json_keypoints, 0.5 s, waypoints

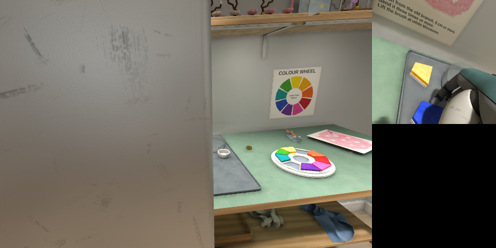R 558 -120 24, 10 16 -98, 87 -50 0, 27, tips 15 17 124, 15 75 125, 7 44 67. Base. Camera -211 -99 406, 95 -8 -31, -10 -99 -6
{"arm": {"points": [547.0, -138.9, 141.5, 537.9, -108.4, 23.5, 578.9, -131.9, 23.7], "thumb": [15.3, 17.0, 124.1], "index": [15.5, 74.6, 125.3], "middle": [6.7, 43.9, 67.4]}, "base": [0.0, 0.0, 0.000]}

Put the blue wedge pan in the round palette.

{"arm": {"points": [492.1, -162.0, 115.1, 546.9, -108.1, 21.6, 563.9, -134.7, 21.6], "thumb": [15.8, 21.5, 123.5], "index": [15.9, 70.0, 124.5], "middle": [6.7, 43.9, 66.8]}}
